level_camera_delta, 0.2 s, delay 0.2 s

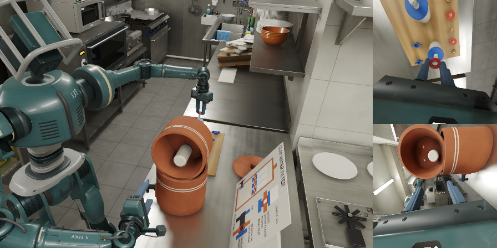R -96 691 714, 20 5 98, 17 98 -9, 60. L 108 754 1408, 0 100 1, -77 -1 64, 26. Base. Camera 919, 2 51 86, 100 -4 0

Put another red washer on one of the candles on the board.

R500500500 L497505499500500500475
